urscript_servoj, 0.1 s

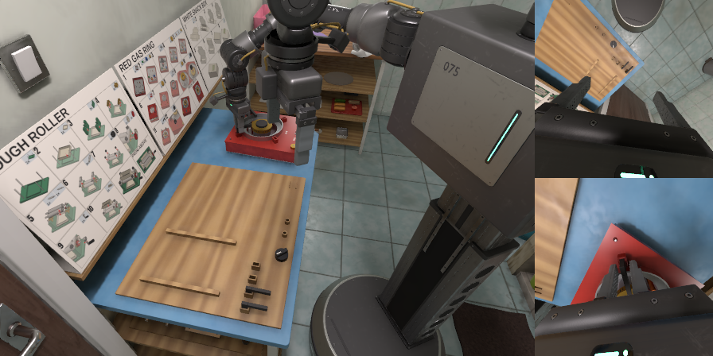R joints 90 75 -124 79 -57 6 -95, 389 -655 99, -1 0 -100, 18 -98 0, 21. L joints 142 -9 -118 89 -52 52 -167, 455 -48 487, 0 0 -100, 0 100 0, 110. Torso joints 859. Base. Camera 621 331 779, -24 -69 -69, -94 33 0
servoj([1.5767, 1.3098, -2.1662, 1.3712, -0.9978, 0.1120, -1.6611]) # right
rq_move(206) # right
servoj([2.4789, -0.1553, -2.0522, 1.5517, -0.9134, 0.9053, -2.9167]) # left
rq_move(0) # left
set_torso([0.859])
set_base([0.000, 0.000, 0.0000])

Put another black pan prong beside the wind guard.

rq_move(213) # right
set_base([0.000, 0.000, 0.0003])
